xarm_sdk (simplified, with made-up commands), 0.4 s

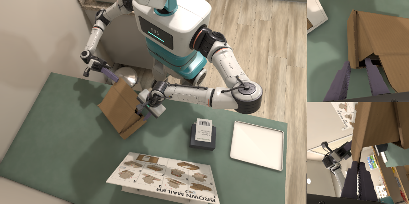R 390 -81 174, -2 100 3, -47 2 -88, 4. L 441 145 131, 34 -27 -90, -5 -96 27, 34. Base. Camera 566 469 1023, -22 -34 -91, -67 74 -11
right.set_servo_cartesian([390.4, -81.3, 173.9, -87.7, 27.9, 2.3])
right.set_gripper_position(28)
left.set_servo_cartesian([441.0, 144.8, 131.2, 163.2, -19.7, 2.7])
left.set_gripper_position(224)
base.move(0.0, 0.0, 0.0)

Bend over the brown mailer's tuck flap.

right.set_servo_cartesian([370.2, -99.5, 128.7, -89.9, 15.0, 3.1])
right.set_gripper_position(0)
left.set_servo_cartesian([534.3, 172.4, 128.5, 151.9, -3.7, 3.6])
left.set_gripper_position(184)
base.move(0.1, 0.1, 0.0)
